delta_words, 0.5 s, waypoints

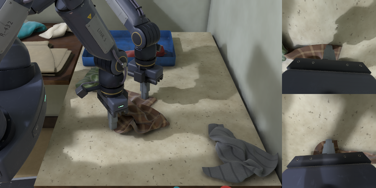R -86 598 662, -3 100 -3, -51 1 86, 0. L 14 598 815, 0 100 0, 84 0 -54, 0. Base. Camera 611, 0 59 81, 100 0 0

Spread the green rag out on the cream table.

R left 8 down 3 near 8 cw 8 open 4 L right 30 down 4 away 33 ccw 7 open 3
